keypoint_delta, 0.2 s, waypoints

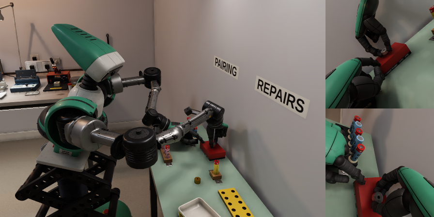R 208 550 918, 0 100 -2, 40 2 92, 16, tips 15 31 124, 24 62 125, 6 63 125, -10 42 57, -22 42 52. L 114 587 963, 41 91 -1, -91 41 -2, 0, tips 33 -78 95, 29 -110 122, 5 -40 64, -10 -38 59, -22 -38 54. Base. Camera 1402, 0 39 92, 100 1 0

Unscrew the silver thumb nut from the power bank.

R499500499514501512484501489t499515495i499495499m500492497r500502499l500500500 L503505500494503502494504502t500500500i499510503m500499500r500500500l500500500 B500500500
